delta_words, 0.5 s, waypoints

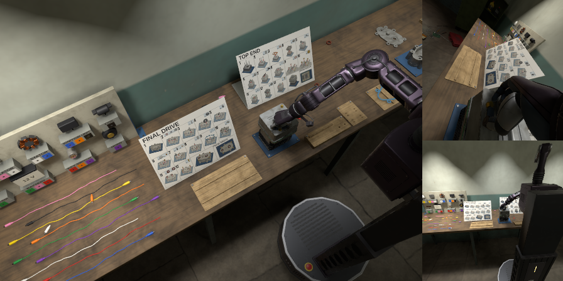R 242 1213 706, 1 100 -1, -100 0 -7, 7, tips 14 26 90, 15 54 92, 6 37 62, -8 34 55, -18 32 50. Base. Camera 1407, -5 88 48, 100 5 0

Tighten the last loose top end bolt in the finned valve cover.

R right 0 tipaway 0 close 7t500504500i500497500m500500499r500500500l501500499 B500500500
